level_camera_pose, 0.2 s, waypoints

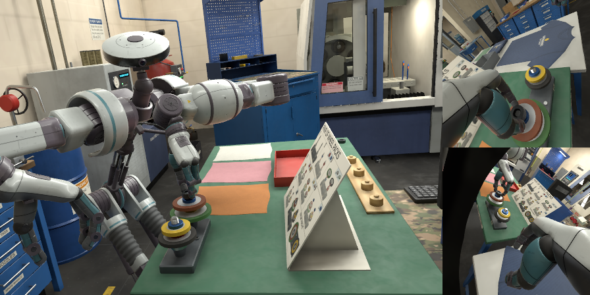R -328 320 581, 0 100 -1, 80 1 60, 58, tips 21 18 154, 30 97 155, 6 97 155. L -143 400 981, 0 100 0, -53 0 85, 19, tips 21 -30 153, 23 -82 155, 9 -56 80. Base. Camera 546, -3 28 96, 99 11 0
R418580395500600499580501560058t500500500i500500500m500500500 L464600495500600500447500585019t500500500i500500500m500500500 B500500500

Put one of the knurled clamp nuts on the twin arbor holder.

R418580395500600500580500560058 L464600495500600500447500585026t500505500i500495500m500500504
